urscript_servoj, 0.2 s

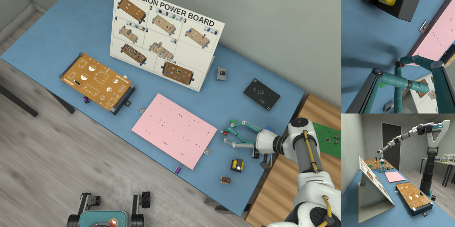R joints 26 70 -59 55 146 -60 -112, 426 -537 18, 36 62 -70, 34 60 72, 40, tips 0 54 154, 11 5 200, -12 6 201. Torso joints 480. Base. Camera 160 -290 983, 34 -3 -94, -1 -100 3
servoj([0.4622, 1.2218, -1.0298, 0.9680, 2.5541, -1.0513, -1.9630])
rq_move(197)
set_thumb([0.000, 0.054, 0.154])
set_index([0.011, 0.005, 0.200])
set_middle([-0.012, 0.006, 0.201])
set_torso([0.480])
set_base([0.000, 0.000, 0.0000])

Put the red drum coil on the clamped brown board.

servoj([0.4582, 1.2579, -1.0272, 1.0197, 2.5593, -1.0396, -1.9419])
rq_move(219)
set_index([0.003, 0.005, 0.198])
set_middle([-0.004, 0.006, 0.199])
set_base([0.000, 0.000, -0.0001])
